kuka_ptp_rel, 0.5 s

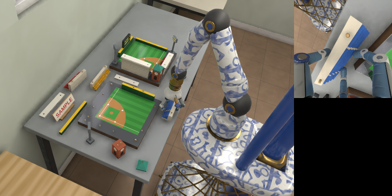R joints 19 31 2 139 -9 10 -13, 345 -88 843, 0 -1 -100, 100 9 0, 59, tips 0 -42 143, 30 20 141, -30 20 141. Torso joints 577. Base. Camera 157 851 1934, 22 -63 -74, -89 -44 12

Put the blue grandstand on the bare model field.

PTP_REL {A1 4.48, A2 -8.95, A3 12.14, A4 -7.80, A5 -2.72, A6 17.59, A7 -17.93}
GRIP(42.6)
SET_index({index_x -1.9, index_y 0.4, index_z -0.9})
SET_middle({middle_x 1.1, middle_y 0.1, middle_z -0.1})
